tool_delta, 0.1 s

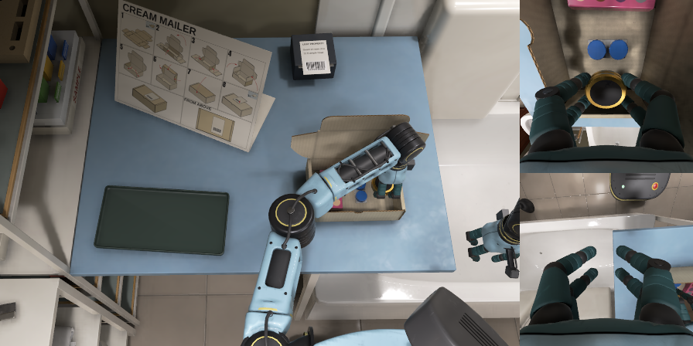R 510 1156 335, 0 100 0, -100 0 5, 26, tips 18 -21 131, 19 21 131, -19 21 131, -19 -21 131. L 313 1234 533, 0 100 0, -1 0 100, 39, tips 19 27 130, 19 -28 131, -19 -30 131, -19 29 131. Base. Camera 2159, 0 91 41, 100 0 0

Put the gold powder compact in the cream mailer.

R500500500500500500499t500500500i500500500m500500500r500500500 L500499530500500500485t500493498i500512497m500514497r500487497 B500500500
